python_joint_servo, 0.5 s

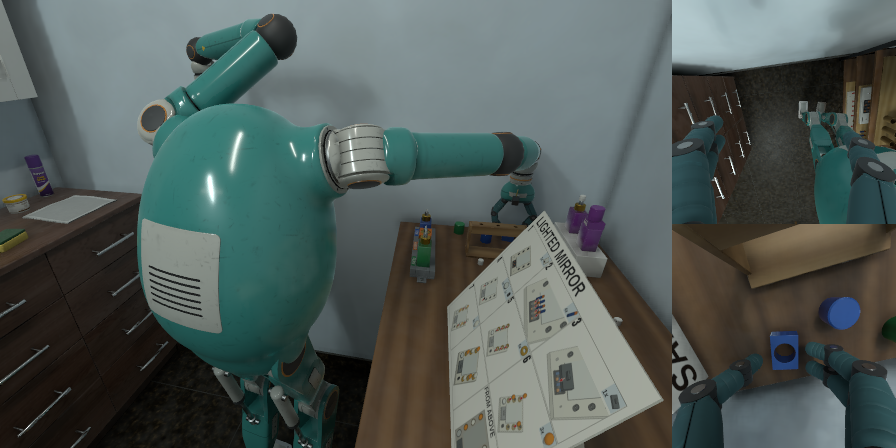R joints 75 67 -72 44 98 -75 -96, 557 -537 43, 3 0 -100, 2 100 0, 47, tips 0 -32 145, 12 31 146, -12 32 146. L joints 154 -9 115 132 -127 -82 7, 283 329 319, 0 0 -100, 0 -100 0, 126, tips 0 75 145, 12 -74 147, -12 -74 147. Torso joints 467. Base. Camera -564 -470 559, 81 38 -45, 42 -91 -3
right.servo_j([1.306, 1.162, -1.263, 0.770, 1.704, -1.312, -1.677])
right.gripper.move(0.047)
right.move_thumb(0.000, -0.032, 0.145)
right.move_index(0.012, 0.031, 0.146)
right.move_middle(-0.012, 0.032, 0.146)
left.servo_j([2.688, -0.164, 1.999, 2.302, -2.208, -1.430, 0.122])
left.gripper.move(0.126)
left.move_thumb(0.000, 0.075, 0.145)
left.move_index(0.012, -0.074, 0.147)
left.move_middle(-0.012, -0.074, 0.147)
torso.move(0.467)
base.move(0.000, 0.000, 0.000)

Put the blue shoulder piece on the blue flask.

right.servo_j([1.299, 1.122, -1.316, 0.711, 1.744, -1.265, -1.699])
left.servo_j([2.687, -0.163, 1.999, 2.302, -2.208, -1.429, 0.122])
